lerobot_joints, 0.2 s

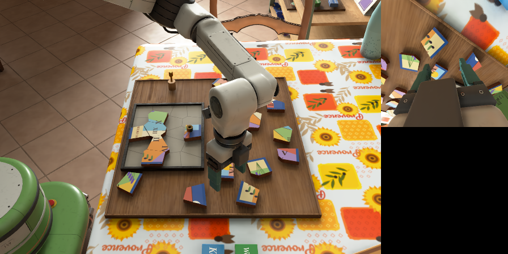R joints -25 62 96 82 -63 -81 -12, 771 -190 61, -1 0 -100, -75 -67 0, 72. Torso joints 490. Base. Camera 730 -780 759, -5 74 -68, 100 3 -4
{"j1.pos": -25.2, "j2.pos": 61.9, "j3.pos": 95.8, "j4.pos": 81.8, "j5.pos": -63.0, "j6.pos": -81.5, "j7.pos": -12.1, "grip.pos": 77, "t1.pos": 490.1, "forward.pos": 0.0, "left.pos": 0.0, "turn_left.pos": 0.0}

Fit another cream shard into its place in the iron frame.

{"j1.pos": -20.2, "j2.pos": 61.1, "j3.pos": 91.5, "j4.pos": 73.8, "j5.pos": -62.4, "j6.pos": -80.7, "j7.pos": -17.1, "grip.pos": 77, "t1.pos": 490.1, "forward.pos": 0.0, "left.pos": 0.0, "turn_left.pos": 0.0}
